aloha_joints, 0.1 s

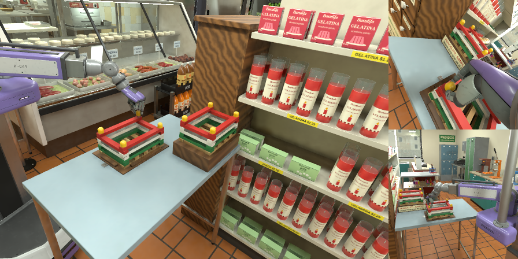R joints -35 87 49 -15 -53 26, 585 351 139, 0 0 -100, 97 26 0, 2, tips 15 32 121, 16 66 123, 7 33 70, -8 29 64, -17 31 56. Torso joints 705. Base. Camera 1187 -494 656, -29 81 -50, 92 39 9
[-0.619, 1.524, 0.049, -0.269, -0.929, 0.455, 0.02, 0.015, 0.032, 0.121, 0.016, 0.066, 0.123, 0.007, 0.033, 0.070, -0.008, 0.029, 0.064, -0.017, 0.031, 0.056, 0.705, 0.000, 0.000, 0.000]

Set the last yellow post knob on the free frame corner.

[-0.620, 1.521, 0.050, -0.271, -0.926, 0.458, 0.00, 0.017, 0.045, 0.117, 0.017, 0.052, 0.120, 0.007, 0.032, 0.070, -0.008, 0.029, 0.063, -0.016, 0.031, 0.057, 0.705, 0.000, 0.000, 0.000]
